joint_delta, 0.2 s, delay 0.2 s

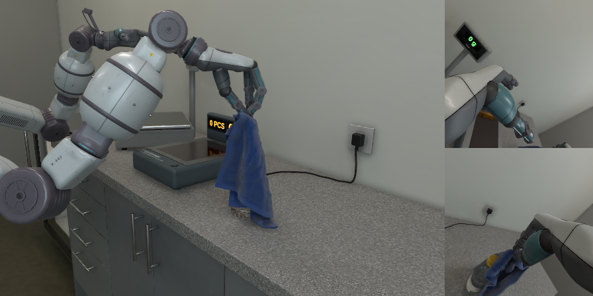R joints 94 26 -9 83 19 -87 11, 959 -404 294, 34 -5 -94, 93 -16 34, 0, tips 23 47 154, 30 65 156, 6 61 152. L joints 83 38 -15 120 -134 66 -74, 777 162 448, 47 -88 -11, -88 -47 0, 119, tips 21 13 152, 30 -130 154, 6 -130 154. Torso joints 399. Camera 644 -1240 446, 28 92 -27, 96 -29 2

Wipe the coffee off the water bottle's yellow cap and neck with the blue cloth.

R499503502500502500497500t504534484i498474488m500495497
